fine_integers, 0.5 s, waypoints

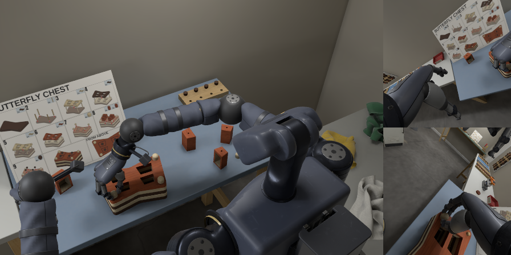R 462 246 98, -5 -2 -100, 0 100 -2, 13, tips 15 32 124, 23 61 126, 6 60 126, -10 43 56, -22 42 51. L 420 450 252, 1 0 -100, -100 -10 -1, 96, tips 15 13 123, 24 -105 124, 6 -106 126, -10 -40 66, -21 -39 59. Base. Camera -297 500 1147, 57 -42 -71, -58 -81 1
46166,24612,9846,51,-30923,302,1324,1516,3212,12431,2336,6071,12570,579,6002,12561,-1018,4265,5604,-2190,4176,5120,42043,45024,25207,-23226,21091,-70,9600,1482,1281,12274,2382,-10548,12436,648,-10596,12553,-973,-4014,6626,-2141,-3900,5912,0,0,0

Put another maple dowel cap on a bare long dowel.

46221,24668,10705,53,-31104,211,2147,1508,2760,12374,2370,6581,12546,581,6477,12490,-1027,4270,5595,-2127,4096,5202,42071,45027,25197,-23225,21092,-68,9600,1497,1243,12243,2394,-10509,12494,643,-10615,12550,-981,-4037,6575,-2123,-3901,5923,3,0,2
